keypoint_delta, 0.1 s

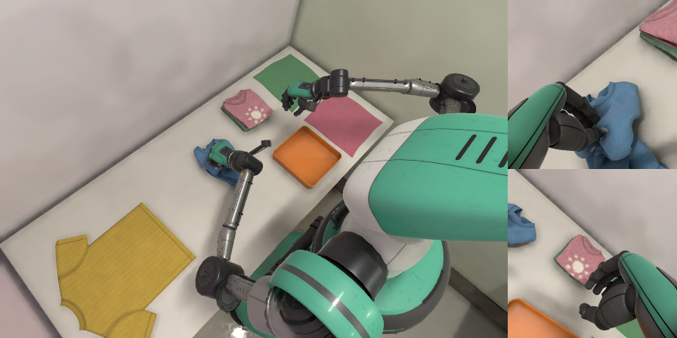R 209 797 654, 0 100 1, -77 0 63, 21, tips 15 28 125, 21 64 125, 4 64 125, -13 65 122, -28 67 109. L -24 943 529, -12 98 13, 70 18 -69, 0, tips 13 -40 125, 21 -55 125, 4 -53 126, -12 -48 122, -27 -50 109. Base. Camera 992, 9 88 46, 100 -10 0

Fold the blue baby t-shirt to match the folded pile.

R500500500497500503504500497t500500500i500500500m500501500l500501500 L503508498513502485513505486t504478491i499511496m500507496r500500500l500501500 B500500500
